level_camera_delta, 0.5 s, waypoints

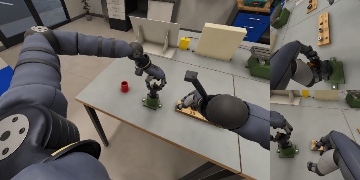R 182 391 295, -39 86 32, 69 4 73, 19, tips 15 23 124, 15 70 125, 7 43 74, -10 40 66, -21 39 60. L 101 456 446, -1 100 1, -100 -1 2, 34, tips 16 -20 124, 24 -68 125, 6 -70 125, -10 -43 56, -22 -42 51. Base. Camera 1454, 0 73 68, 100 0 0

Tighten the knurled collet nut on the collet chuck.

R499501501500500500501t500500500i500500500m500500500r500501500l500500500 L499500502498602501486t500460485i498522493m500520492r500500500l500500500 B500500500
